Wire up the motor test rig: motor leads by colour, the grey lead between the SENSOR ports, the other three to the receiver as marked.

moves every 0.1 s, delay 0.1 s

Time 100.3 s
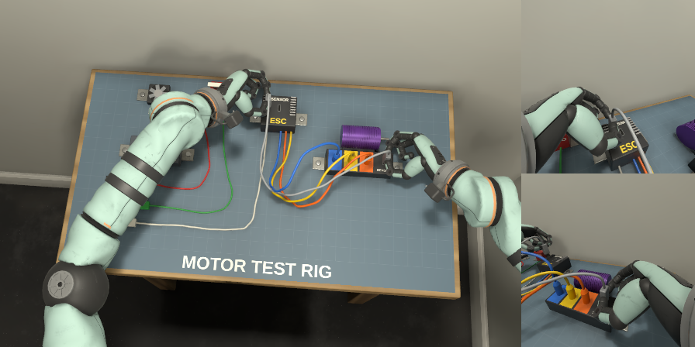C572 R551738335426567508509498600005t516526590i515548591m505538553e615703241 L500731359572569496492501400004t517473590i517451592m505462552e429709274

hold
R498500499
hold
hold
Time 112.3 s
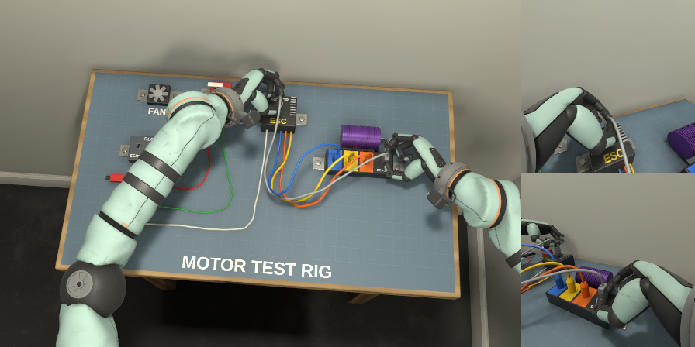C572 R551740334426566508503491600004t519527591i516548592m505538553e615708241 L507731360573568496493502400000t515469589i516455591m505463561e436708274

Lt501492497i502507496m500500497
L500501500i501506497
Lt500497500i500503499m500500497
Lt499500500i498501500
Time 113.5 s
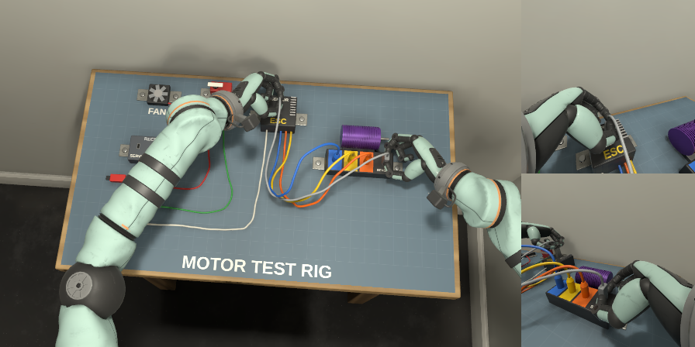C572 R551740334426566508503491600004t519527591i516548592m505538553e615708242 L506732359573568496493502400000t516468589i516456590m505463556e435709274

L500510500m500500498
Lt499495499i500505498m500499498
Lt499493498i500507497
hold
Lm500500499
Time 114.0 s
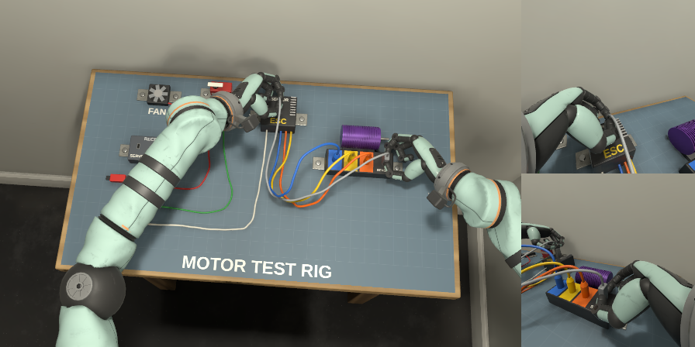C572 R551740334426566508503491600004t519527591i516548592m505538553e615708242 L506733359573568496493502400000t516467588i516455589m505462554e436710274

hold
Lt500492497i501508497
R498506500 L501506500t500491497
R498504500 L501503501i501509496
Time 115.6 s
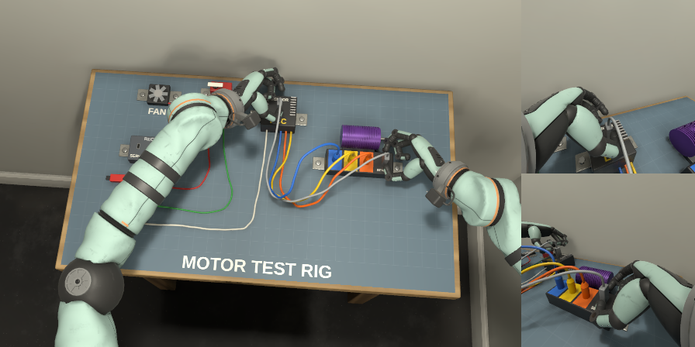C572 R551740335426566507502492600014t516520591i514555592m505537557e615707241 L507732360573568496493502400019t514483591i514440592m505464562e435709274

R502492498i499504500 L492496497500500501500t500504500i499494500
R504485496500500499500t499498500m500499503 L485492496499499503500
R506476492500500495500 L477489494499498509500
R506468487499500491500 L470488491498497515500t500496500i500504500
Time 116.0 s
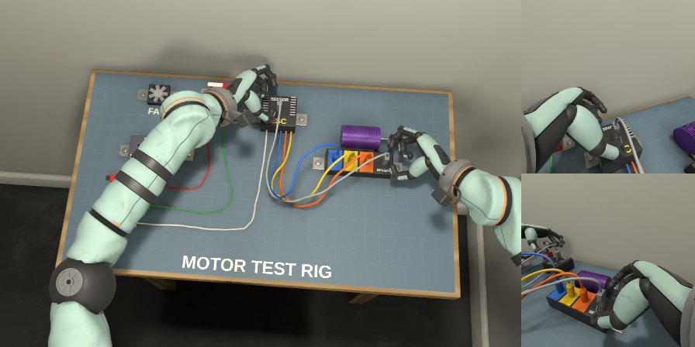C572 R553736334427568507502492600016t515519591i514559592m505537562e616706240 L502731359570571496494501400024t514486591i513435592m505464562e432707274

R504462479499500489500 L462487487497496520500t500495500
R501461471499500488500e504468485 L457488483497495523500i500505500e481471493
R498464465499499488500 L456490481497495524500i500504500e483471492
R495467463499499489500 L456493480497495524500i500502500
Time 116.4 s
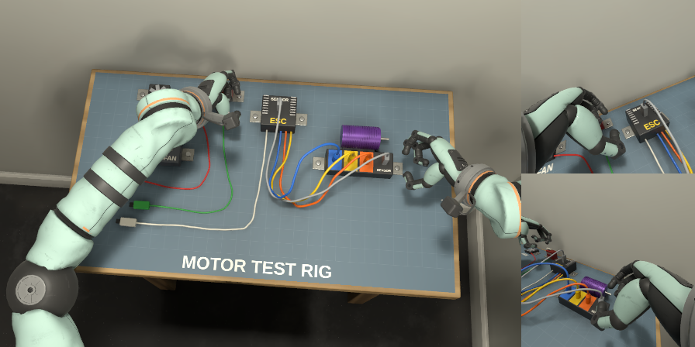C572 R555720324439579507501492600016t514519591i514559592m505536562e618692234 L485726354545589498501497400018t514482591i514439592m505464562e422696272

R492473464499500489500 L457496479496495524500t500499500
R490478466499500488500 L457497479496495524500t500500499i500503499
R491483472499499488500 L458499478496495524500t501493498i502509497m500500498
R493488479499499490500 L458502477496495525500t500498499i500503499m499500500
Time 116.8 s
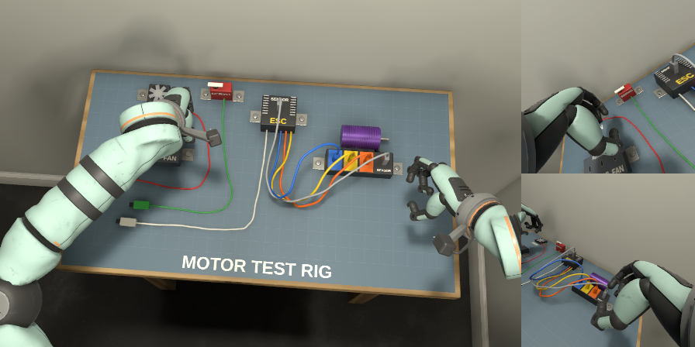C572 R552710309454588506500493600016t514519591i514559592m505536562e620684226 L464725345512599496511494401015t514481591i514442591m505464562e414686267

R495494488499500494500 L459505477496495525500t501500500i499497500m500500501
L460507477496495525500t500503501i499495502m500500501
L460510477496495525500t500502501
L463514478496495524500
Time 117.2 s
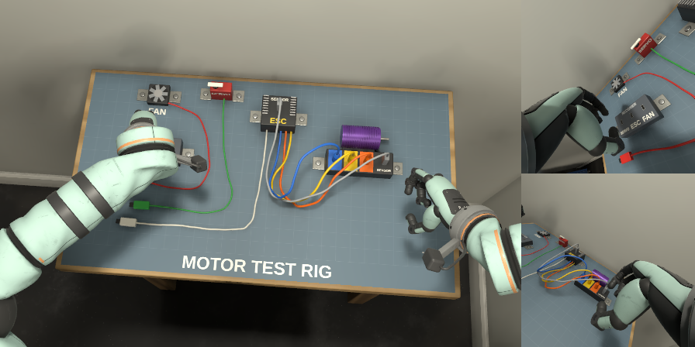C572 R551708305461592506500494600016t514519591i514559592m505536562e620681225 L445728335475596491521496402014t514479590i514442591m505464562e409680263

L471517481497496521500
L479518486497497517500
L488516492498497513500e510504507
L495512496499498508500e511503507
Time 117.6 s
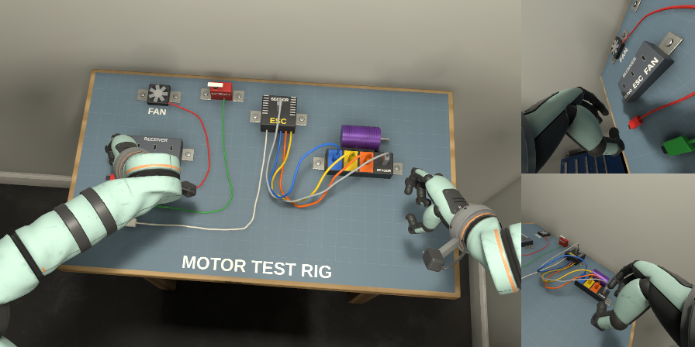C572 R551708305461592505500494600016t514519591i514559592m505536562e620681225 L432735328450585485527499404015t514480591i514442592m505464562e407680262

L499506498499499504500
R500498499
hold
hold
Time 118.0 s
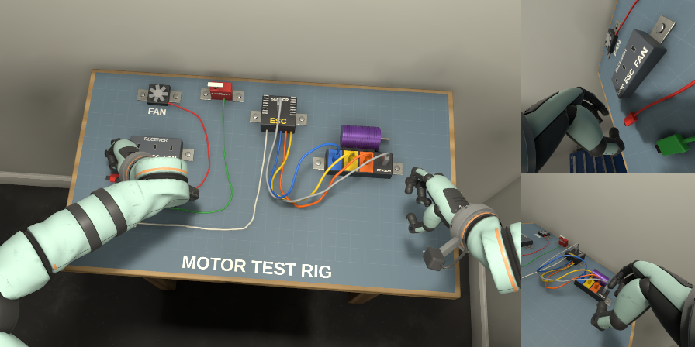C572 R551708305460592505500494600016t514519591i514559592m505536562e620682225 L432738328445582483529500404015t514480591i514442592m505464562e409680263

hold
hold
L500498498
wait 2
L499500499
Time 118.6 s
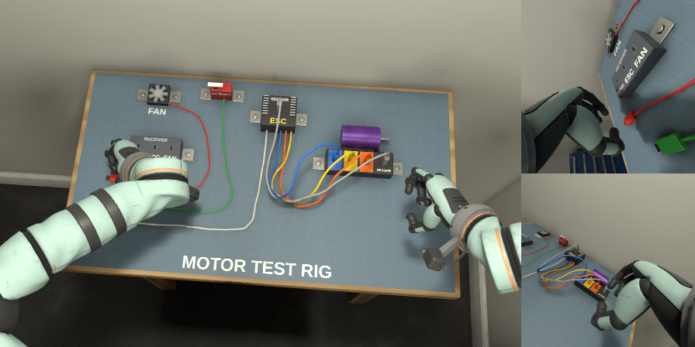C572 R551708305460592505500494600016t514519591i514559592m505536562e620682225 L432738328445582483529500404015t514480591i514442592m505464562e409680263

L499504498
L499509498500499500500
L499511498
L499512498500499500500
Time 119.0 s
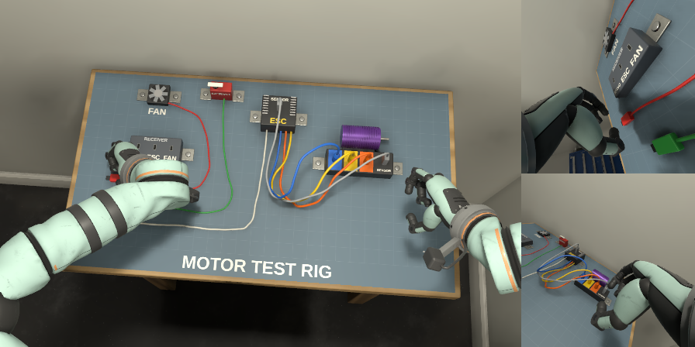C572 R551708305460592505500494600016t514519591i514559592m505536562e620682225 L432740328445582483529500404015t514480591i514442592m505464562e409681263

L499512498500498500500
L499511499
L500508499
L500505499
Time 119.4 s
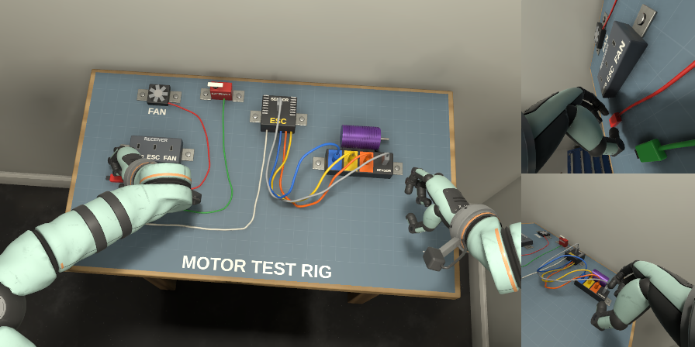C572 R551708305460592505500494600016t514519591i514559592m505536562e620682225 L432746327445582482531500405015t514480591i514442592m505464562e410684265

hold
hold
Lt500497500i500503500
Lt501495500i501505500
L499499499i501505500
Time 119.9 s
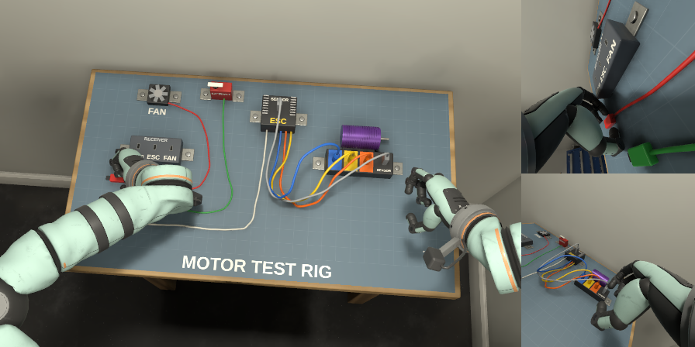C572 R551708305460592505500494600016t514519591i514559592m505536562e620682225 L432747327445582482531500405014t514480591i514442592m505464562e410684265

Li501505500
Lt500498500i500505500
Li500505500
Lt500498500i501505500
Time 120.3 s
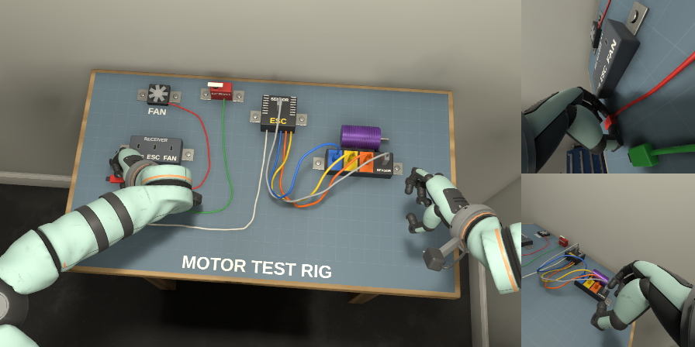C572 R551708305460592505500494600016t514519591i514559592m505536562e620682225 L432747328445582482531500405007t515475591i515448592m505464562e410685265

Lt500497498i501505497
Lt501486492i503514490m500500498
Lt503477485i505521483m500500497
Lt502481489i504518487
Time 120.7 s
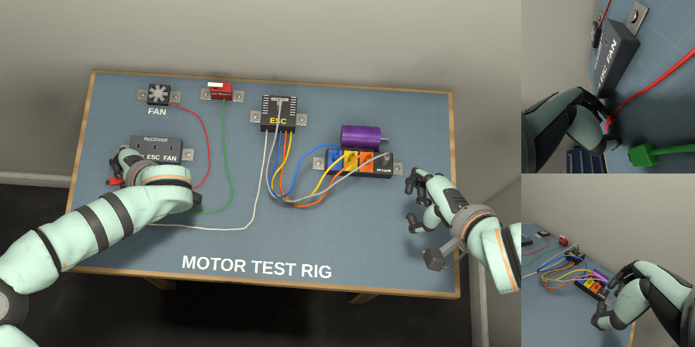C572 R551708305460592505500494600016t514519591i514559592m505536562e620682225 L432747327445582482531500405004t515473590i515451591m505464562e410685265

Lt502483491i503517489m500500497
Lt501488494i502513492m500500497
Lt501489494
Lt501488493i502514491m500500497
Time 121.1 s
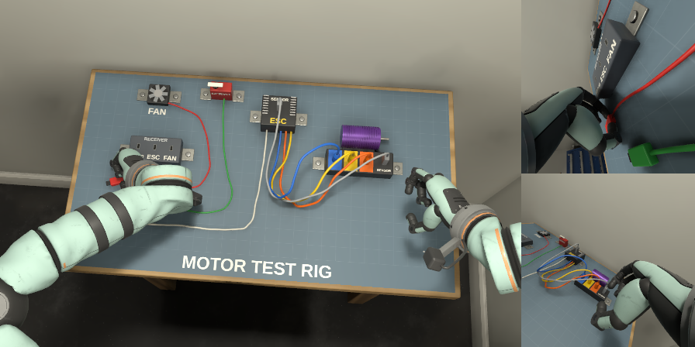C572 R551708305460592505500494600016t514519591i514559592m505536562e620682225 L432747327445582482531500405003t515473590i516450592m505464558e410684265

Lt501485492i501517489
L500499499t501483491i501518488m500500497
L500494499t502486493i502515491
L500487499500500499500t501490495i501511493m500500498
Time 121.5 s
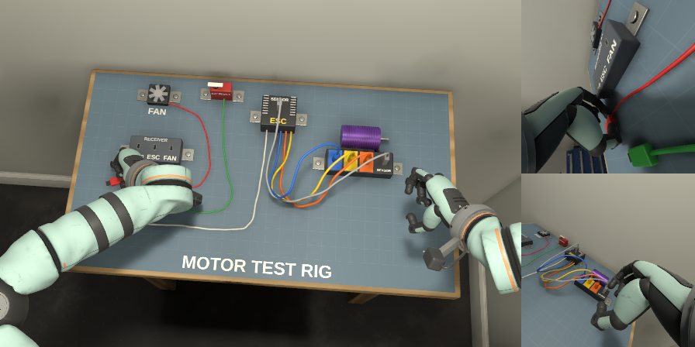C572 R551708305460592505500494600016t514519591i514559592m505536562e620682225 L432747328445582482531500405003t515473590i516451592m505463555e410684265

L499483499501501493500t501495498i501507496m500500498
L499483499502503487500t501496498m500499498
L500484500503503484500i501506496m500499499
L500484501503503483500t500496498i501505497
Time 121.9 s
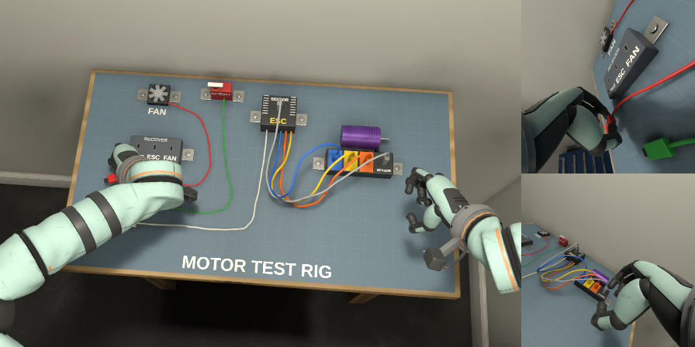C572 R551708305460592505500494600016t514519591i514559592m505536562e620682225 L432742328454587484529498404003t515473590i515451592m505463553e406682262

L501484502502503482500
L502485502502503482500t500496499
L503486503503504483500
L504486504503504483500t500497499
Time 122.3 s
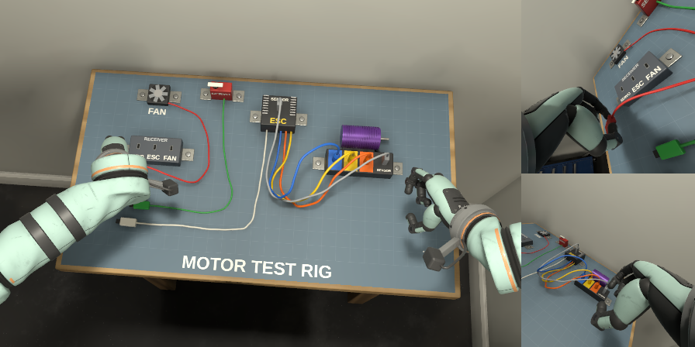C572 R551708305460592505500494600016t514519591i514559592m505536562e620682225 L434736329478597489523494403004t515474590i515451592m505463552e397682256

L504487504502503483500i501504498
L505488504502503483500
L506490505503503482500m500500501
L507491506503503482500
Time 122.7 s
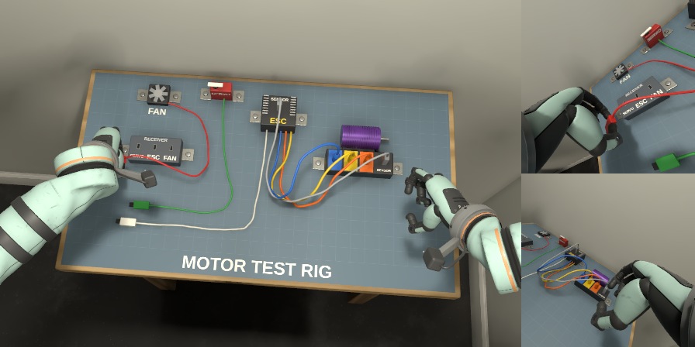C572 R551708305460592505500494600016t514519591i514559592m505536562e620682225 L437731331503600493516492402004t515474590i516451592m505463552e391684253

L507492506502503483500t500496498i501505497
L508493506503504483500t500497499i501504498
L509495507503504483500
L509498507502503483500t500496499i500505497
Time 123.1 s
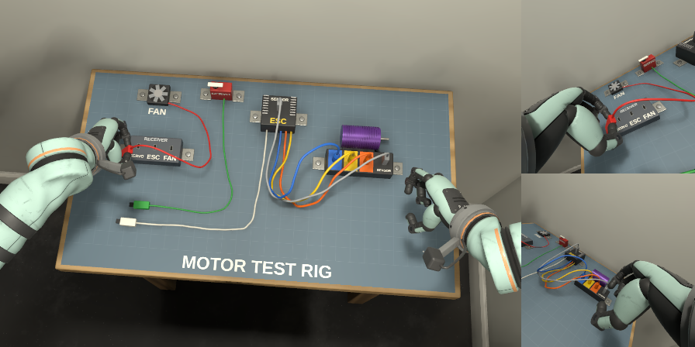C572 R551708305460592505500494600016t514519591i514559592m505536562e620682225 L441727335529596496509493401004t515474590i516451592m505463553e388687251

L509500507502503482500e499512503
L509501507503503482500
L509503506503503483500t500494498i501506497
L509507505503503483500i501507496
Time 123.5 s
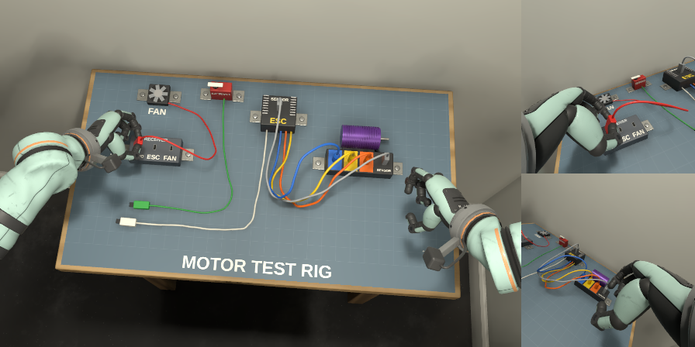C572 R551708305460592505500494600016t514519591i514559592m505536562e620681225 L446727339553585497502495400004t515474590i515451592m505463553e387692251

L508509505503504482500i501506497m500500499
L507511504502504482500i501507496
L505512502502503483500t500493497i502508495
L503512500503503484500i501507496
